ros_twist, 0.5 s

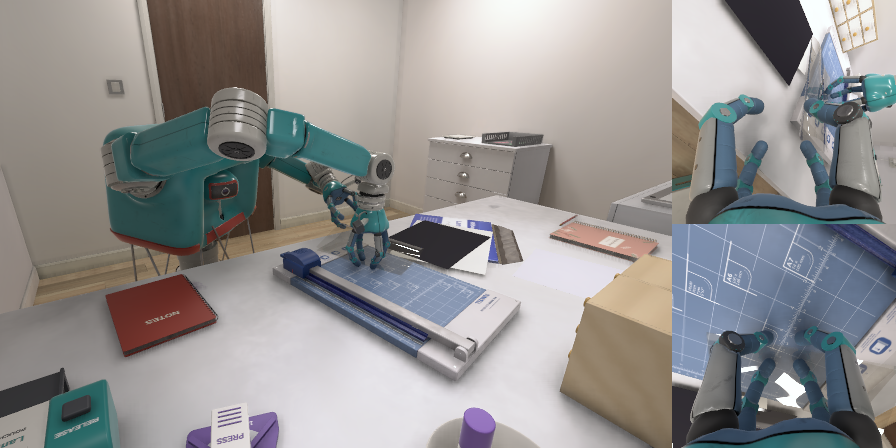R 568 -164 32, -1 -4 -100, -60 80 -3, 35, tips 0 -24 123, 24 0 123, 0 24 123, -23 0 123. L 483 62 56, 61 -59 -53, 57 -14 81, 60, tips 0 37 123, 37 0 123, 0 -37 123, -37 0 123. Camera 656 -879 376, -21 92 -34, 97 23 1

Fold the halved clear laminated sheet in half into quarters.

right_twist: {linear: {x: 0.018, y: 0.005, z: -0.001}, angular: {x: -0.01, y: -0.01, z: 0.49}}
right_gripper: {position: 0.034}
right_thumb: {thumb_x: 0.000, thumb_y: 0.000, thumb_z: 0.000}
right_index: {index_x: 0.000, index_y: 0.000, index_z: 0.000}
right_middle: {middle_x: 0.000, middle_y: -0.003, middle_z: 0.001}
right_ring: {ring_x: -0.002, ring_y: 0.000, ring_z: 0.000}
left_twist: {linear: {x: 0.000, y: 0.001, z: 0.000}, angular: {x: -0.54, y: 0.53, z: 0.48}}
left_gripper: {position: 0.060}
left_thumb: {thumb_x: 0.000, thumb_y: 0.000, thumb_z: 0.000}
left_index: {index_x: 0.000, index_y: 0.000, index_z: 0.000}
left_middle: {middle_x: 0.000, middle_y: 0.000, middle_z: 0.000}
left_ring: {ring_x: 0.000, ring_y: 0.000, ring_z: 0.000}
